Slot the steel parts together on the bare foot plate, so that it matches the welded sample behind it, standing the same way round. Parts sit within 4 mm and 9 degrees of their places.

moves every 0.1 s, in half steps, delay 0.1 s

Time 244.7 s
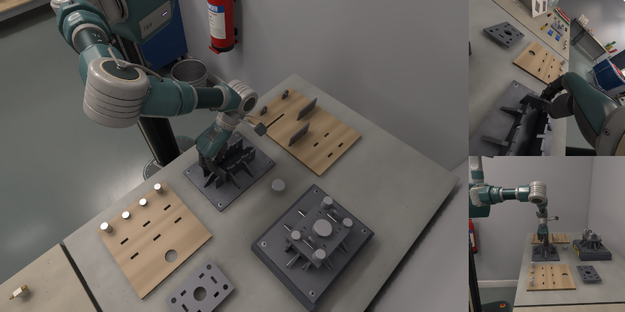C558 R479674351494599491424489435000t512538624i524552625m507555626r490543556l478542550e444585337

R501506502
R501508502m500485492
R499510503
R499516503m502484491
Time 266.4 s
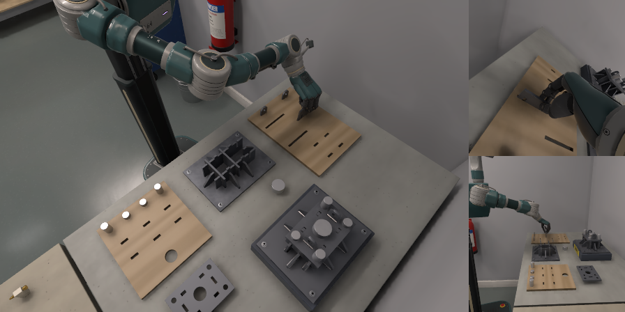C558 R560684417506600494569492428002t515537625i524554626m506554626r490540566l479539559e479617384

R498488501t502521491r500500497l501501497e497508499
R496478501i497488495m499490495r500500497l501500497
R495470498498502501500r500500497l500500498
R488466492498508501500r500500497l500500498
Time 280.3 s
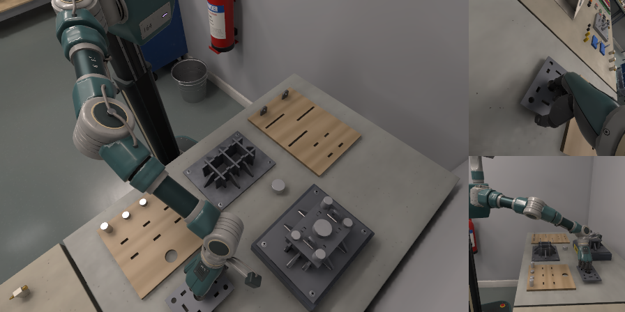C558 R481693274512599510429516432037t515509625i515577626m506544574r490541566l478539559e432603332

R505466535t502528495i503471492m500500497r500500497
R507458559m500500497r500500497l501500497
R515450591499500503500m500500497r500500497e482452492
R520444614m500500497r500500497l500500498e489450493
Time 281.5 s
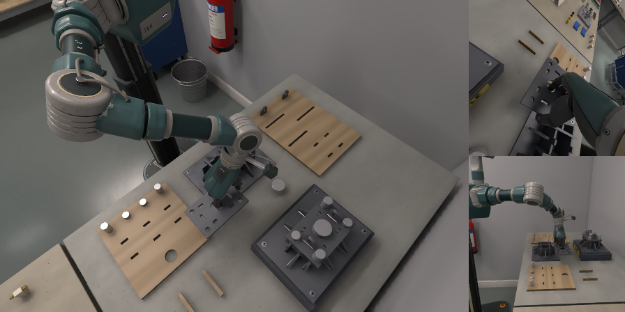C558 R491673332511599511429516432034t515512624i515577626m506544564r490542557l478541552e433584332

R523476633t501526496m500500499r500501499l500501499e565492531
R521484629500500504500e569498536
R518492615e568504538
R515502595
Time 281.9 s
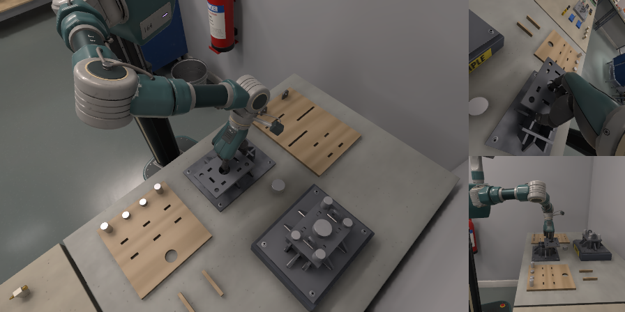C558 R496670358510599510429515431034t515511624i515577625m506545563r490543556l478542551e446584338

R509510563
R505512535
R501508513
hold
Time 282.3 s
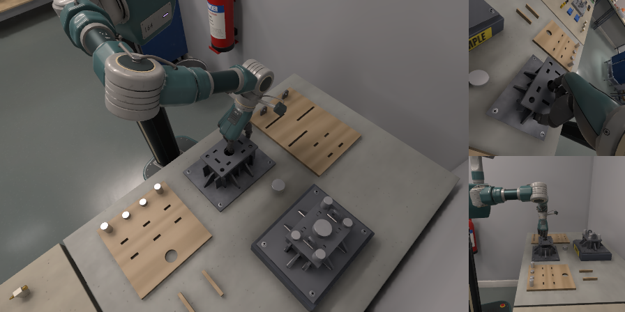C558 R498673369510599511429515431034t515511624i515577625m506545563r490543556l478542551e451586342

hold
hold
R499494503497500503500
hold
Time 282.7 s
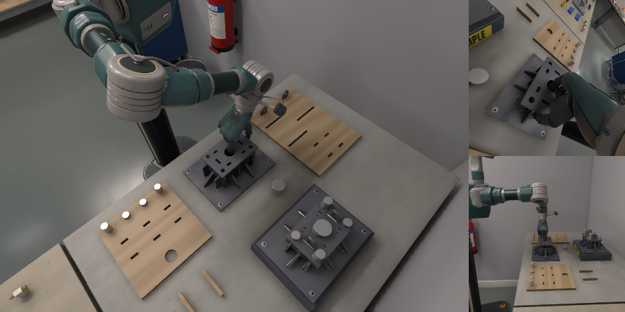C558 R498674369510599511429515431034t515511624i515577625m506545563r490543556l478542551e452586342

hold
hold
hold
hold
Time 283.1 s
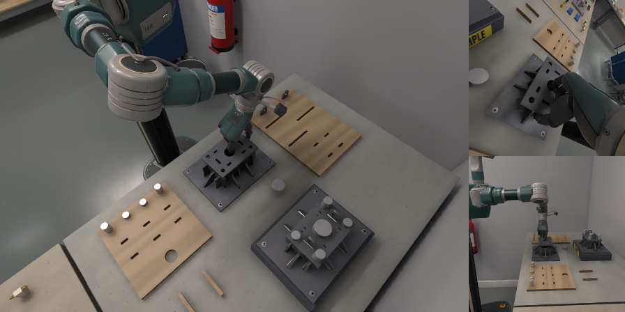C558 R498674369509599511429514431034t515511624i515577625m506545563r490543556l478542551e452586342

hold
hold
R498496501497500503500
R496500501
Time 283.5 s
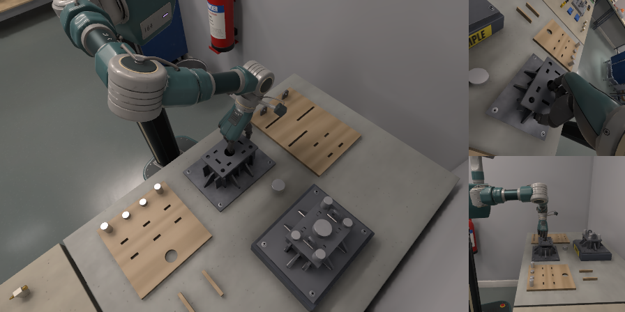C558 R498674369509599511429514431034t515511624i515577625m506545563r490543556l478542551e452586342

R496504501495502504500
R496506501
R498504501
R498504501496502501500
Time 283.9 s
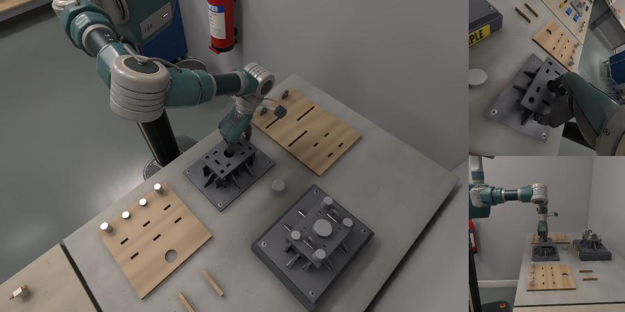C558 R498676368508599509428512432034t515511624i515577625m506545563r490543556l478542551e453588342

R499502503
R497502503
R497500503
R497500503
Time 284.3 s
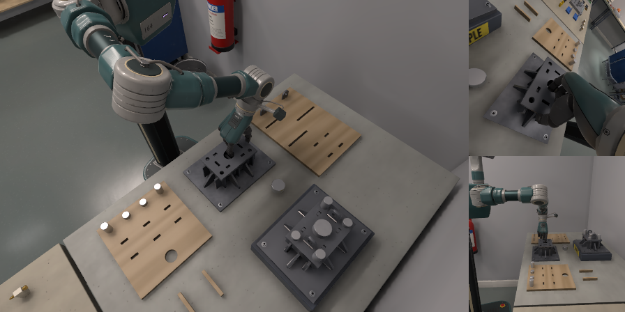C558 R498677368509599508427512432034t515511624i515577625m506545563r490543556l478542551e453589342

hold
R499500503
R499502503
R499506503
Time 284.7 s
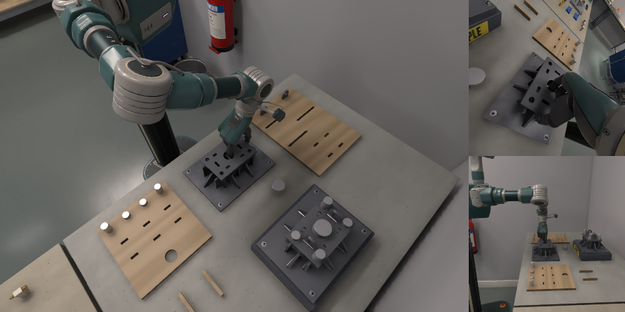C558 R497678368509599508427512432034t515511624i516576625m506545563r490543556l478542551e453589342

R499502503
hold
Rt503526496
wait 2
R499498503500500500500t501513499i501486498
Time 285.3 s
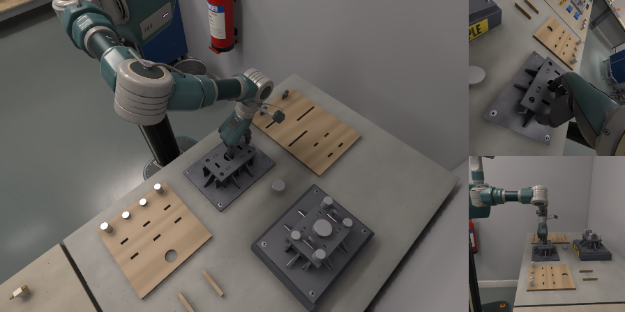C558 R497680368509599508427512432034t515511624i516576625m506545563r490543556l478542551e453590343

Rt499500500i500499500
R499496503t500499500i500501500
R499496503t500499500i500502500
R499492503t500499500i500502500
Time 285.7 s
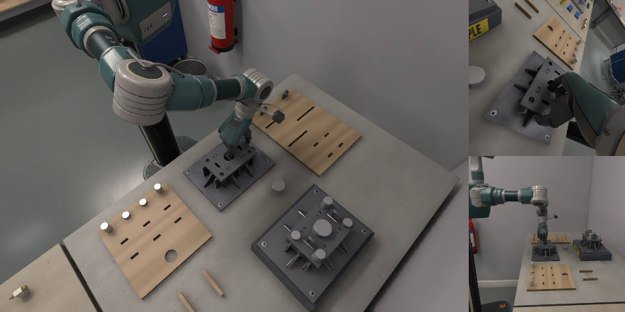C558 R498680369509599509427513432038t515509624i515578626m506545563r490543556l478542551e453590342

R499488503t500498500i500502500
R499486503t500494500i500510500m500499504r500500503l500499503
R499486503t500495500i500510499m500498507r500499504
R499484503t500498500i499511499m500499509r500497504l501498506
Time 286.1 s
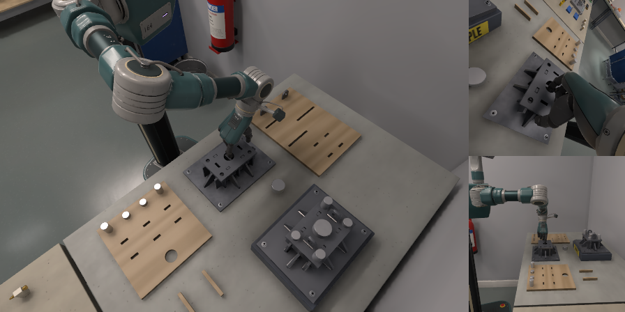C558 R498677369509599509427512432044t515504625i516584626m506543566r490542559l478541553e453589342

R498482501t500501500i499509499r500498505l500499503
R498480501t500502500i499507499m500501504r500499505l500500503
R499478503i500499500r500501503l500500502
R500478504i500496501m500500502r500500502
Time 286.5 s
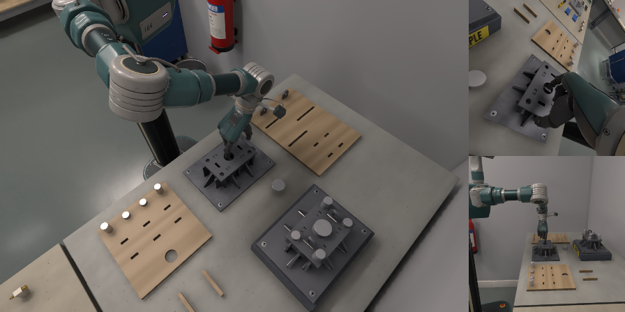C558 R497674368509599509427512432048t515505624i515592625m506544573r490540564l478540557e452587342

R500482504m500500501r500500502l501500501
R499488503l501500501
Ri500499500
Rl500499501
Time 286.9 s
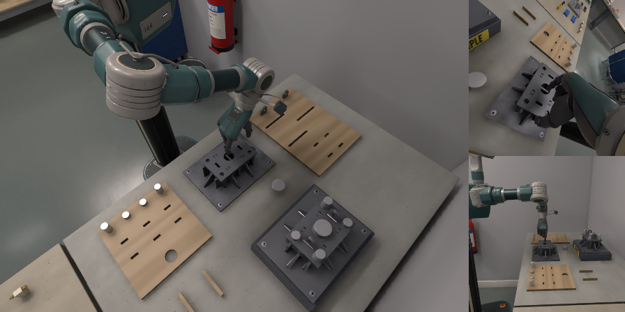C558 R497671368509599509427512432045t515506624i515588626m506543574r490540566l479540559e451585342

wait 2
Ri501501500m500500501
Rt500496500i502505500m499501511
Rt500490500i505511500m498514534
Rt500485499i506512500m499537546
Rt500487498i506511498m501557535
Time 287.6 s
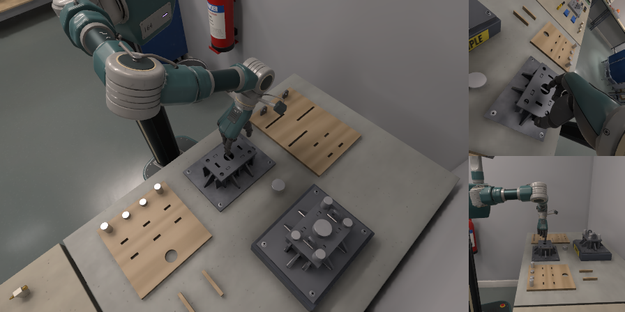C558 R497671368509599509427512432060t515498625i518597626m505550601r490540566l478539559e451585342

Rm502546515
Ri502503499m502527502
hold
hold
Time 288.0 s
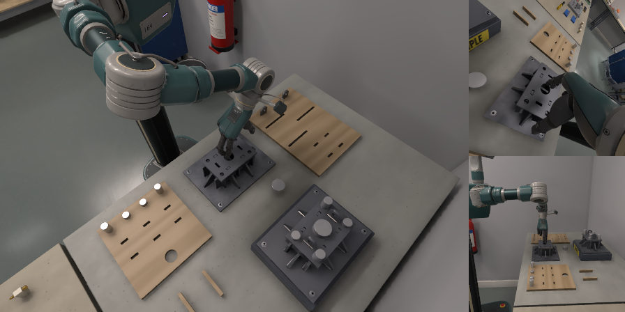C558 R497671368509599509427512432096t515488623i523603625m507605626r490540566l478539559e451585342

hold
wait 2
R491492499t500506502i500498501m500498500
R477486491498498501500t500513502i500492501m500493500
R452484475496496501500t500516501i500488500m500488499
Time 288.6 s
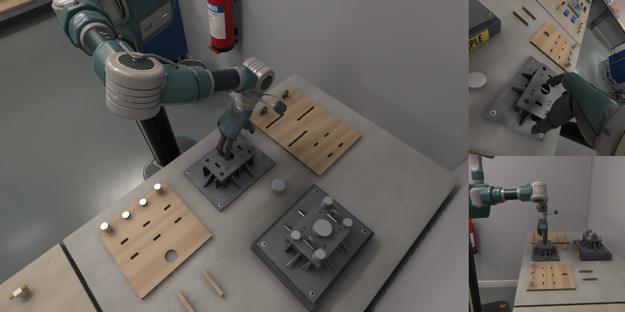C558 R496670368509599509427512432096t515491624i523603625m507605626r490540566l478539559e450584341

R426486462495494504500t500512500i500489500m500489500
R404490449495494504500t500510500i500490500m500488500e420480460
R393494442495492504500t500511500i500488500m500488500
R387500440493492505500t500514500i500489500m500488500
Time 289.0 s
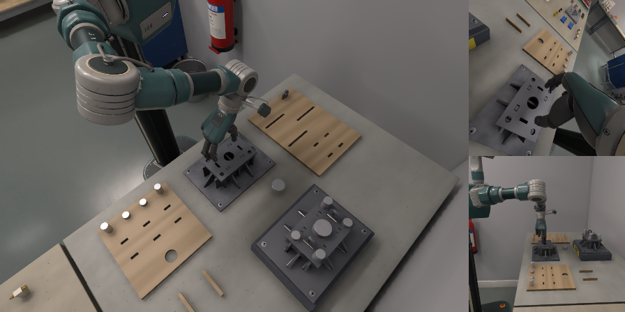C558 R481668359506600506430509429065t515508625i523588626m507589625r490540566l478539559e434581333

R386506441494492507500t500512500i500489500m500488500
R386510441493492505500m500488500
R386514443493492505500t500502500i500494500m500495500
R386520443493492505500t500499500i500499500e360536487
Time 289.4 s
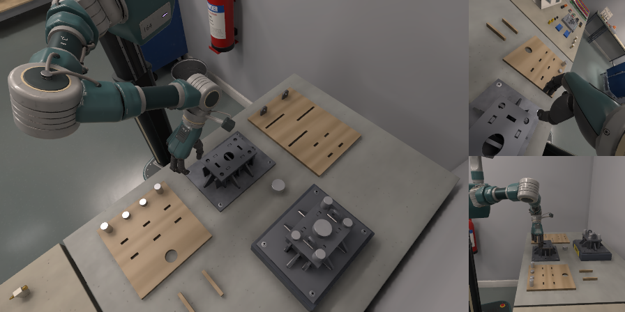C558 R457670347503600503434504425038t515521625i523575626m507574625r490540566l478539559e410582327

R388526442493492505500t501506499i500495499m500497499r500500499e350556499
R389534444493492505500t500501500i500498500m500497500r500501500e344564512
R397542447493492505500t500505499i500497499m500497499r500500499
R415550457493494505500t500498500i500501500m500500501r500500501
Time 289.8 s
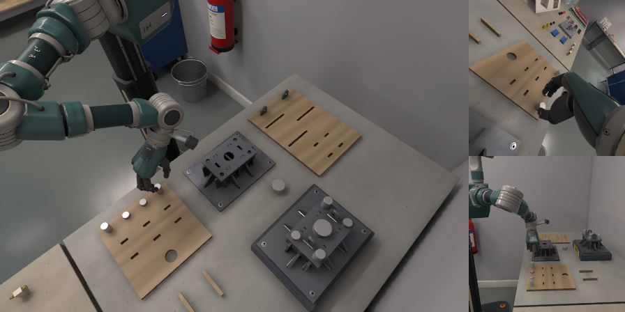C558 R435676335500600500439500421032t515524624i523571625m507571625r490540566l478539559e380592329

R441550469494496502500t500498500
R468544484496498501500
R485532495e488516507
R496516500m500500499
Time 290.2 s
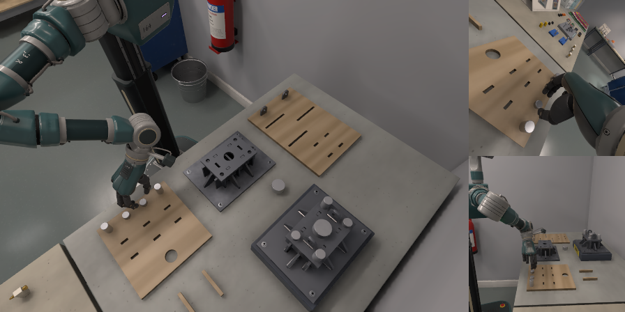C558 R424685329499600497441497419034t515523624i523572625m507572626r490540567l478539559e374595331

hold
hold
hold
hold
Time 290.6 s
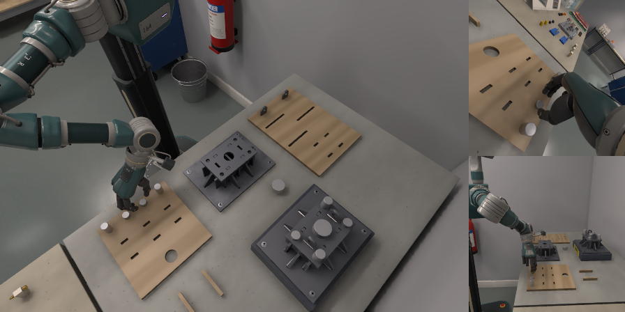C558 R424687329499600497441497419034t515522624i523572625m507572625r490540567l478539559e373596331

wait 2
R500510506t500505500i500496500m500496500
R501520508
R500526506i500496500m500496500
R501524504t500504500i500496500m500496500e506514500
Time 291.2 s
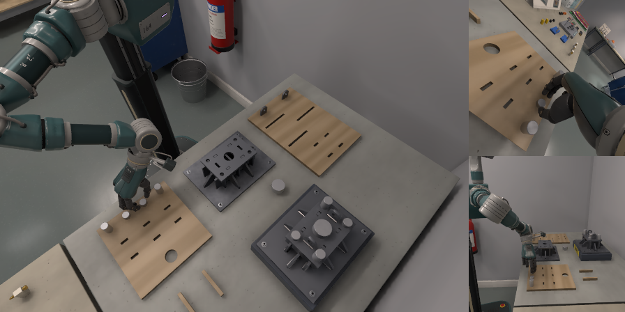C558 R424690330499600497441497419026t515527624i523568625m507568625r490540567l478539559e376597330

R501516502i500496500m500496500
Rt500504500i500496500m500496500
Rt500504500i500496500m500496500
Rt500504500i500496500m500496500
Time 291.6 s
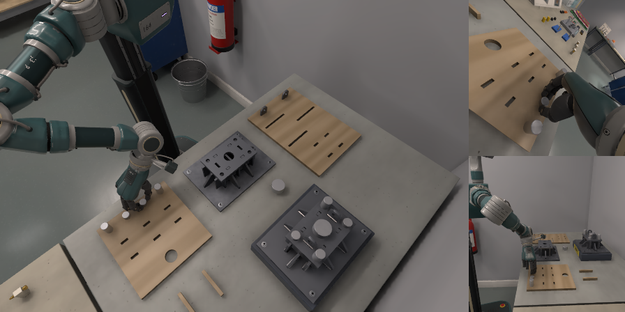C558 R424692330499600497441497419018t515530624i523563625m507563625r490540567l478539559e376599330

Rt500499500i500495500m500501500
R499498503t500504499i500499500m500499500r500500499
R499492503t501508498i500498499m500497499r500500498l501500499
R500482504t501512497i499497498m499495498r500500497l501500497
R505468507t501508498m499496499r500500497
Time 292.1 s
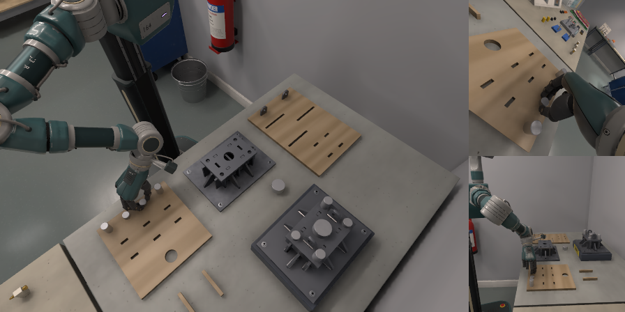C558 R424691330499600497441497419016t515531624i524562626m507563625r490540565l479539559e375598330

R513456512t501508498i499496499m500495498r500500497l501500497
R537444524r500500497
R564438540r500500497l500501498
R589438554t500509497i499495498r500500497l500500498e589490475
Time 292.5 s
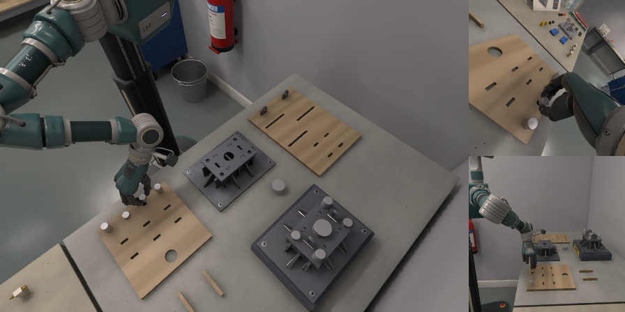C558 R429682333499600497441497419015t515531624i523562625m507562625r490540561l479539555e379597329

R600444560500500500500t500511497r500500497l500500498e616488478
R605452563t501512497i499494498m499494498r500501497l500501498e629488485
R606460565e635480494
R606470565l500501499
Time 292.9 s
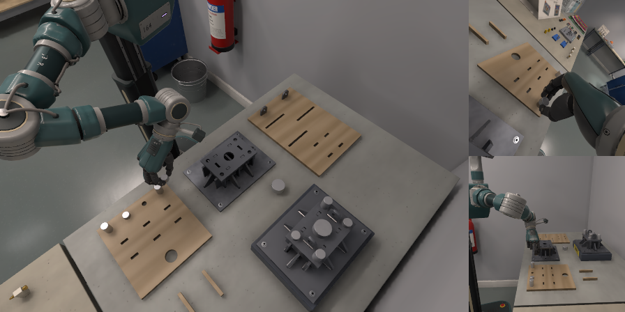C558 R446672342499600497441497419015t515532624i523561625m506562625r490540558l479540553e398595326

R605478563r499501499l500501499
R592494557
R573508547
R544520530r500501499
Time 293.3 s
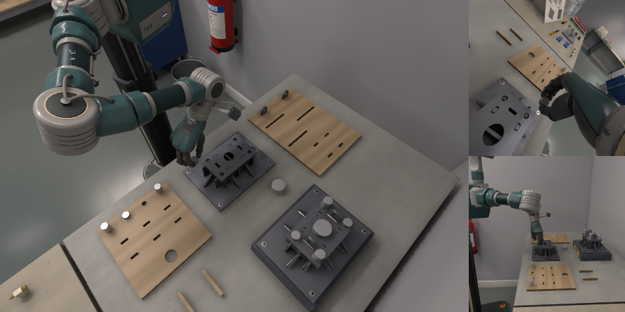C558 R469668355498600496441496419015t515532624i523561625m506562625r490541557l478541551e429595330

R521522516
R504514505
hold
hold
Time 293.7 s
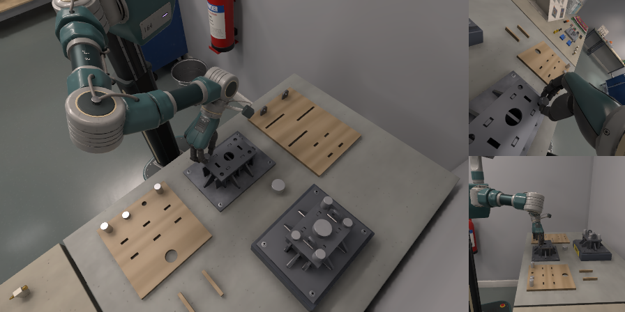C558 R473672357499600496441496419015t515532624i523561625m506562625r490542556l478541551e432597331

hold
hold
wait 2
R501502504503500501500t500511497r500501499
R506504504505500507500e510492503
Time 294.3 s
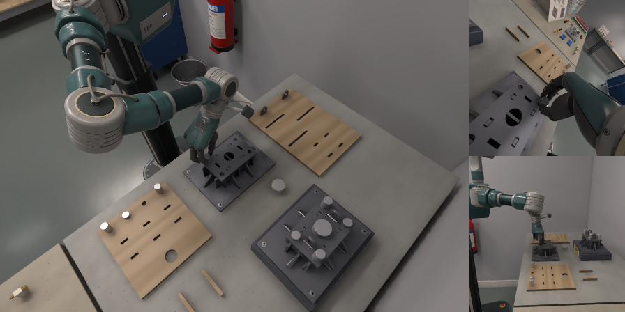C558 R474672357499600497441497419015t515532624i523561625m506562625r490542556l478541551e432597331

R506506504505500509500e515488505
R501504504
R497506503e505490502
R495506504e504484500
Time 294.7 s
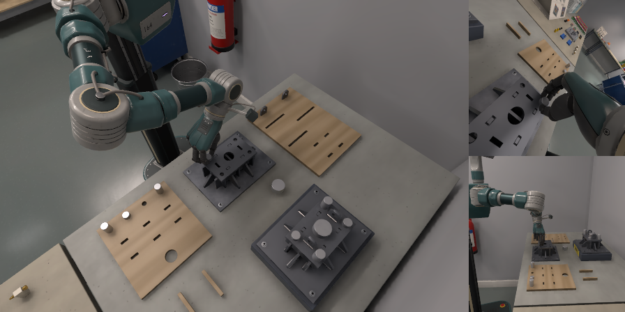C558 R474673358495600500441497419015t515532624i523561625m506562625r490543556l478541551e434595332

R497504503e507480502
R500504504e507486502
R501506502e505494502
R501508502e504500500
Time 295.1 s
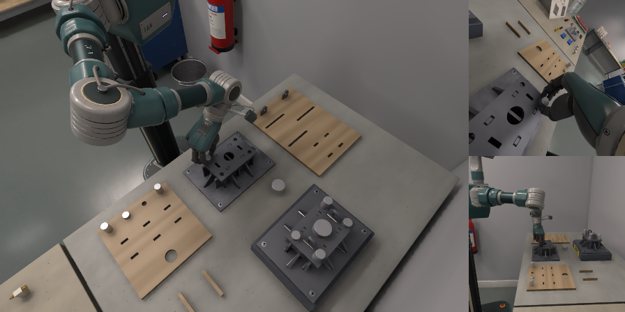C558 R474675358495600499441497419015t515532624i523561625m506562625r490543556l478541551e436592333

R499508503
hold
hold
R501502502t500506499i500497500m500497499
R501500502t499500500i500499500m500499500
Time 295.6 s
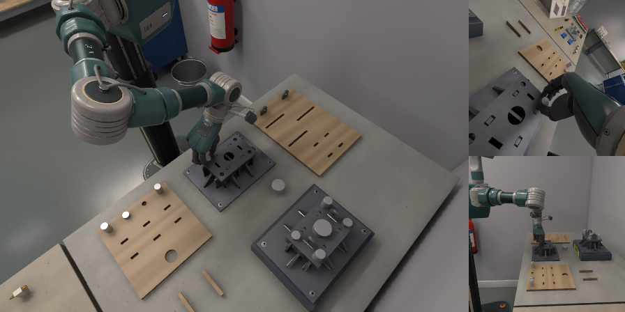C558 R474675358495600500441497419015t514532624i524561625m506562625r490543556l478541551e436592333

R500498504t500499500i500501500m500501500
R500496504t500498500i500502500m500502500
R499488503t500498500i500503500m500502500
R493478498t500497500i500503500m500503500
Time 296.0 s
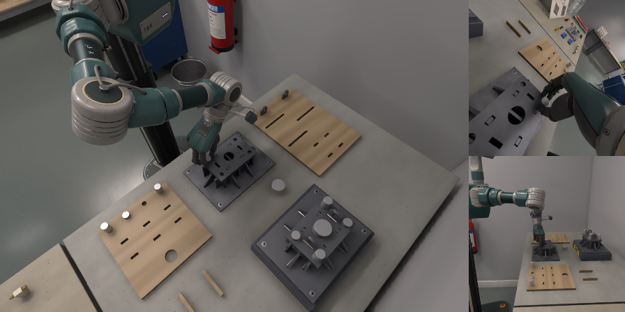C558 R474674358495600500441497419020t514530625i524564626m506565626r490543556l478541551e436592333

R468470484t501493500i500507500m500507500r500499504l500499502
R442472464499500498500l501498505
R413486445r500498507l500499504
R396502435497500497500
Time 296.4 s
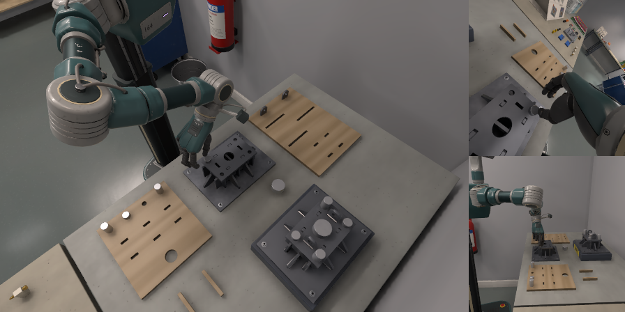C558 R464670351496600500441497419033t515523625i524570626m506571626r490541561l478540555e422589328

R386516430i500501500r500501503l500500502
R388522431497500499500r500500502e354508493
R389528433497500499500r500500502l500500502e346514505
R390532435r500499502l500500502
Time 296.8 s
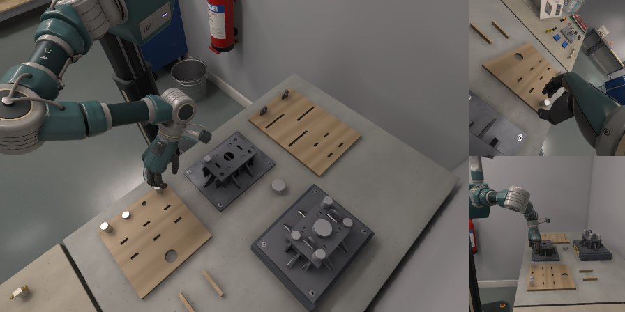C558 R441674337497600499441498419034t515523625i524571626m506571626r490541565l478540557e393590326

R389536433497500499500
R394540435497500499500e358528549
R406540444e387520547
R423536454496500500500
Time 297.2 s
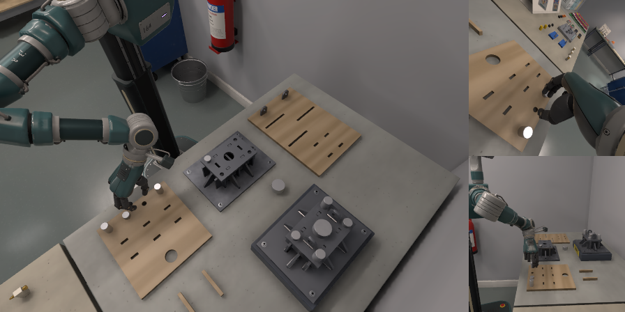C558 R420682324498600499441498419034t515523625i524571626m506571626r490540566l478540559e365595334

R452528469l501499501
R473524485
R489514493
hold
